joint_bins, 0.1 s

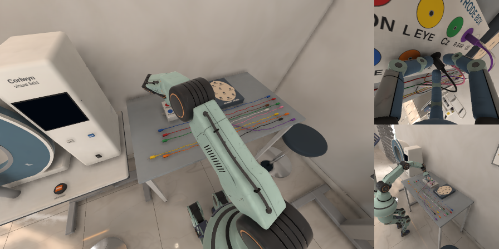R joints -12 50 59 -42 77 118, 608 -21 60, -2 -64 -77, 1 -77 64, 22, tips 0 -15 145, 18 10 146, -18 10 146. Torso joints 208. Base. Head -22 52. Camera 45 182 629, 57 -23 -79, -37 -93 0

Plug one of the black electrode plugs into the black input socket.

128 128 128 128 129 128 45 128 128 128 127 128 128 128 128 128 128 128 128 128 128 128
